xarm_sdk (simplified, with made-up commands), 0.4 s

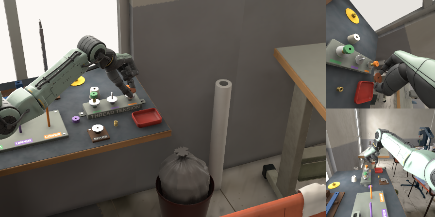R 545 -377 891, -2 -48 -88, 100 0 -2, 18, tips 19 30 148, 20 81 150, 8 54 76, -13 52 67. Camera -969 -651 1916, 81 9 -58, 12 -99 1
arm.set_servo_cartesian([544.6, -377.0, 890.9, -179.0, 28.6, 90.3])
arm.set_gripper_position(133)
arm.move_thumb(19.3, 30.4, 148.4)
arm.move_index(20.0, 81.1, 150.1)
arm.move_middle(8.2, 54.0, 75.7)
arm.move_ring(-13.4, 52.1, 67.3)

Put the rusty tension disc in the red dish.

arm.set_servo_cartesian([532.0, -410.2, 885.3, -179.2, 32.7, 74.0])
arm.set_gripper_position(18)
arm.move_thumb(20.2, 40.8, 146.5)
arm.move_index(21.0, 71.5, 148.0)
arm.move_middle(8.2, 53.2, 76.3)
arm.move_ring(-13.4, 52.2, 67.4)
